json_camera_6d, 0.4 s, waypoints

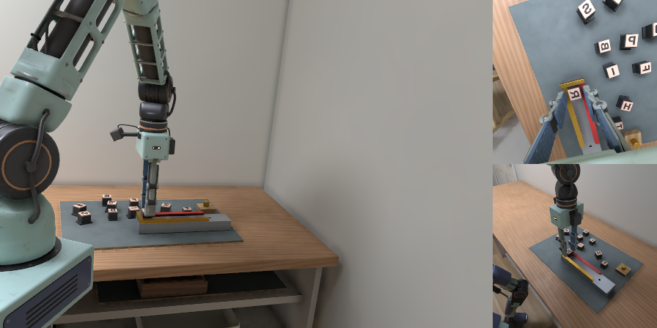R -237 97 1145, -11 96 25, -37 -28 89, 34. Camera 482, 12 -96 -25
{"arm": {"position": [-0.237, 0.097, 1.145], "rotation": [-0.922, -0.007, -0.388, -0.371, -0.276, 0.887], "gripper": 0.034}}

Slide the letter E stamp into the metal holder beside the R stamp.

{"arm": {"position": [-0.258, 0.063, 1.163], "rotation": [-0.925, -0.009, -0.379, -0.362, -0.277, 0.890], "gripper": 0.034}}
